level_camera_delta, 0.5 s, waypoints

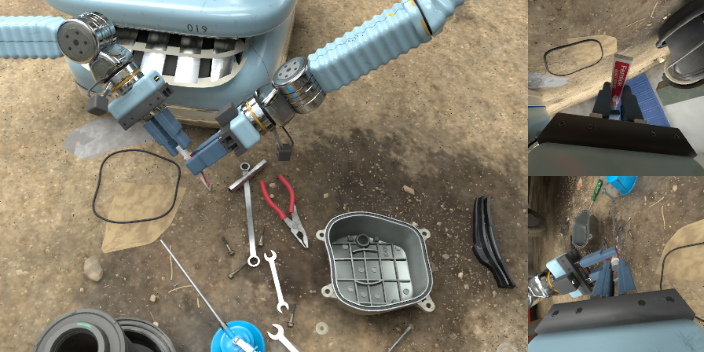R -149 675 505, 60 65 -47, -79 58 -20, 13. L -121 701 486, -81 46 -38, 6 -57 -82, 21. Camera 844, 0 84 55, 100 0 0

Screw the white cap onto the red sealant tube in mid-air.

R499500500578585439498 L500500500487487509498
